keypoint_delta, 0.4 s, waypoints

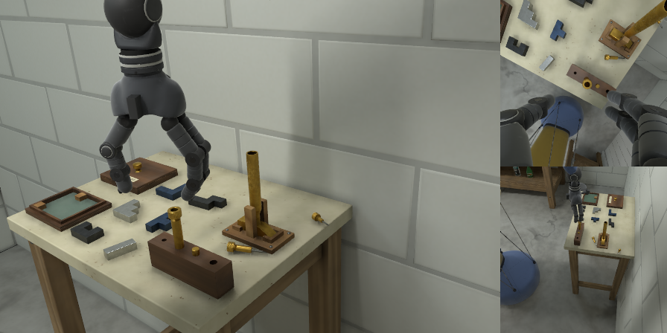R -163 325 703, 0 100 0, 97 0 -23, 90, tips 0 -62 177, 15 50 178, -15 50 178. Camera 509, -3 40 92, 100 7 0

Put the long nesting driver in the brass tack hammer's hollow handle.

R500500500530500493471500507t500515500i500484500m500484500
